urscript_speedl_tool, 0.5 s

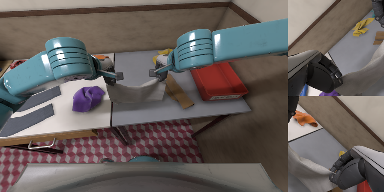R 66 341 304, -4 100 -1, -16 0 99, 0, tips 16 42 122, 21 56 124, 4 57 124. L -126 341 283, 4 100 1, 5 1 -100, 0, tips 15 -42 122, 21 -55 124, 4 -53 124. Base. Head 0 57. Camera 554, 0 84 54, 100 0 0

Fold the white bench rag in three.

speedl(in_tool([-0.005, 0.052, -0.005, 0.00, 0.00, 0.00]), a=5) # right
rq_move(255) # right
set_thumb([0.000, 0.000, 0.000]) # right
set_index([0.000, 0.000, 0.000]) # right
set_middle([0.000, 0.000, 0.000]) # right
speedl(in_tool([-0.009, -0.052, -0.003, 0.00, 0.00, 0.00]), a=5) # left
rq_move(255) # left
set_thumb([0.000, 0.000, 0.000]) # left
set_index([0.000, 0.000, 0.000]) # left
set_middle([0.000, 0.000, 0.000]) # left
set_base([0.000, 0.000, 0.000])
set_head([0.00, 0.00])
